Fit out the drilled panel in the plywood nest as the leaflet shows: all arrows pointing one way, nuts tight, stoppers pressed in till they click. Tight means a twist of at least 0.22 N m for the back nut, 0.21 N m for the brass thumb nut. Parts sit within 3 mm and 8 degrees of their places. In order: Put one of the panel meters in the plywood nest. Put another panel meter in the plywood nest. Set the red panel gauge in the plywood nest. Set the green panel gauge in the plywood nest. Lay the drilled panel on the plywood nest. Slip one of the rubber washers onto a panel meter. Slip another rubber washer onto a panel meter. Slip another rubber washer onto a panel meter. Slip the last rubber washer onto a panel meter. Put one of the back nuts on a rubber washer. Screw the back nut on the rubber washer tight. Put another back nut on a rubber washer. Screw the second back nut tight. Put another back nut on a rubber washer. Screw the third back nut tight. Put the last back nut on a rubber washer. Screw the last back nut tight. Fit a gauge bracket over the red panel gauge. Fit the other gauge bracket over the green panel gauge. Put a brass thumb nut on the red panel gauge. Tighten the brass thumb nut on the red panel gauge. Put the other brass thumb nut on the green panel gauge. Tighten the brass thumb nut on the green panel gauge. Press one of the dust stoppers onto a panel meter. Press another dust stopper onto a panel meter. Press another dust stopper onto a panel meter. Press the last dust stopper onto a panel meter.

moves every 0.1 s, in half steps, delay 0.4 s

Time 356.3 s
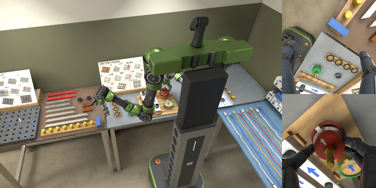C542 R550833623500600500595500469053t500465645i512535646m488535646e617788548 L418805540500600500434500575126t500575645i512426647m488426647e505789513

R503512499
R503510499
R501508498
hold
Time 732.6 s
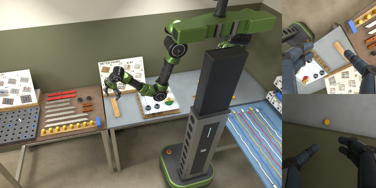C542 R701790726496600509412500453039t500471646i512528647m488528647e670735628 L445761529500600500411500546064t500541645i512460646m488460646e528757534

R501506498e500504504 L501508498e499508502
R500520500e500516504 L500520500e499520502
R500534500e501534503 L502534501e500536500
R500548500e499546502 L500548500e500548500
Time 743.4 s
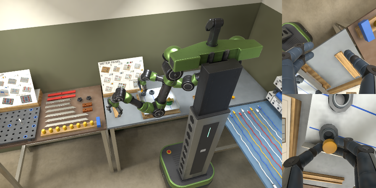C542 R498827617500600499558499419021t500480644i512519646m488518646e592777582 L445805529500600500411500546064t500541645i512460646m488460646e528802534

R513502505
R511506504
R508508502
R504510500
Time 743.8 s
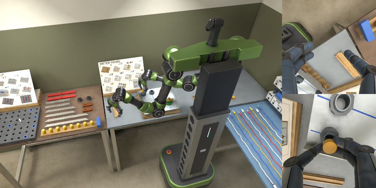C542 R500827618500600500558500419020t500481644i512519646m488518646e594779582 L445805529500600500411500546064t500541645i512460646m488460646e528802534

R503512499
hold
hold
hold
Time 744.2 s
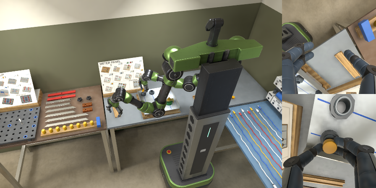C542 R501829619500600500558500419020t500481644i512519646m488518646e595780582 L445805529500600500411500546064t500541645i512460646m488460646e528802534

hold
hold
hold
R503502499t500516494i500486495m500486495
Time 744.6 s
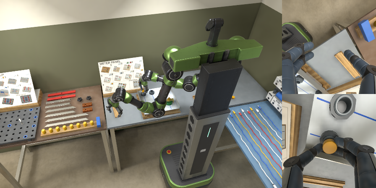C542 R501830619500600500558500419020t500481644i512519646m488518646e595780582 L445805529500600500411500546064t500541645i512460646m488460646e528802534

R503506499t500524489i500480492m500480491
R503510499t500525488i500479491m500479491
R503512499
R503514499i500478491m500478491
R503514499 L503498499
Rt500525488m500477490
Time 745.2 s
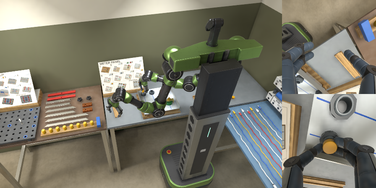C542 R501831619500600500558500419020t500481644i512518645m488518646e595780582 L445805529500600500411500546064t500541645i512460646m488460646e528802534

Ri500477490
R503512499500500500500t500526488
hold
hold
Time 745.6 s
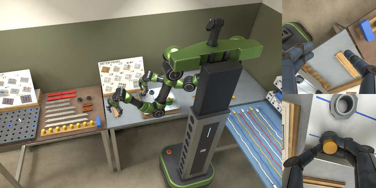C542 R501832619499600500558500419019t500482644i512518645m488518646e595780582 L445805529500600500411500546064t500541645i512460646m488460646e528802534

R504508500
R504504500
R504502500
R503500499
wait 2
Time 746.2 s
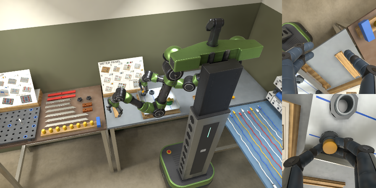C542 R501832619500600500558500419019t500482644i512518645m488518646e595779582 L445805529500600500411500546064t500541645i512460646m488460646e528802534

R503500499
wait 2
R503498499
R503496499
hold
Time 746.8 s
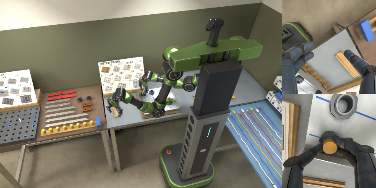C542 R501832619500600500558500419019t500481644i512518645m488518646e595780582 L445805529500600500411500546064t500541645i512460646m488460646e528802534

hold
R503496499
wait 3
Rt500513495i500488496m500488496
R503498499t500501500i500499500m500499500
Rt500499500i500501500m500501500
R503498499t500498500i500503500m500503500
R503488499t500497500i500503500m500503500
R506476501t500494500i500506500m500507500
R521460512499506502500t500494500i500506500m500508500
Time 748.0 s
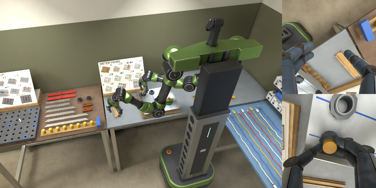C542 R501831619500600500558500419023t500479645i512520646m488519646e595780582 L445805529500600500411500546064t500541645i512460646m488460646e528802534

R542454527499510502500m500506500
R577466550500520500500t500497501i500503501m500502500
R608482568500526500500
R634496581500532500500
R648500584500536500500
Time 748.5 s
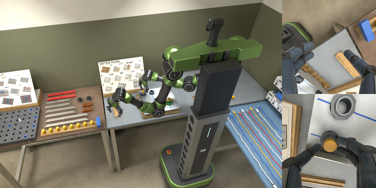C542 R502829620499600500558500418034t500474645i512525646m488525646e596780582 L445805529500600500411500546064t500541645i512460646m488460646e528802534

R658502583499538497500
R661504578499538497500
R665504571499538497500
R668504566501538498500
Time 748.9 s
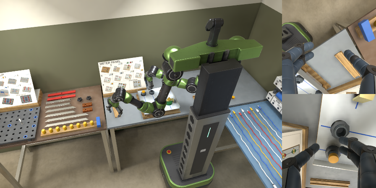C542 R516825629498600500547501412040t500471646i512528647m488528646e605787585 L445805529500600500411500546064t500541645i512460646m488460646e528802534

R669504560501538498500
R671504556501538498500
R672504550501538498500
R675504545501538498500
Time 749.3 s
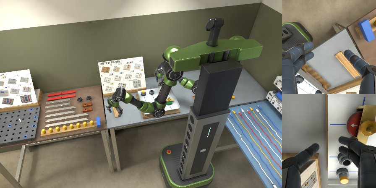C542 R540825642499600500528500404040t500471646i512528647m488528646e619794586 L445805529500600500411500546064t500541645i512460646m488460646e528802534

R677504539500538500500
R677504534498538499500
R677504527499538497500
R678504521499538497500
